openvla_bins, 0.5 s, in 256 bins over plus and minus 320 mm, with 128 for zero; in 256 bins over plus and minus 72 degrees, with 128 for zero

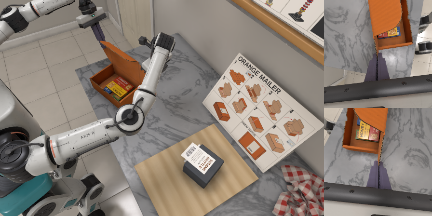R -57 -133 989, -26 36 90, 68 -60 43, 2. L -295 -319 1101, 25 73 64, -68 60 -43, 2. Base. Camera 1694, 0 -57 -82

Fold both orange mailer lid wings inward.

124 131 126 128 142 148 0 125 131 126 128 114 108 0 128 128 128
